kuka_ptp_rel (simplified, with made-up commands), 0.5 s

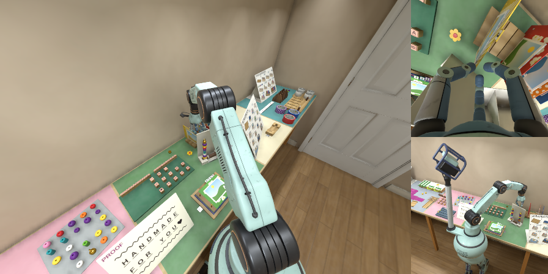R joints 29 47 65 1 62 59, 549 -322 160, 1 -4 -100, 2 -100 4, 18, tips 0 -17 147, 15 9 147, -15 9 146. Torso joints 302. Base. Camera 28 149 741, 51 -54 -67, -73 -69 0

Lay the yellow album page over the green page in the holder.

PTP_REL {A1 -0.68, A2 2.34, A3 2.47, A4 -1.44, A5 -5.54, A6 1.46}
GRIP(18.2)
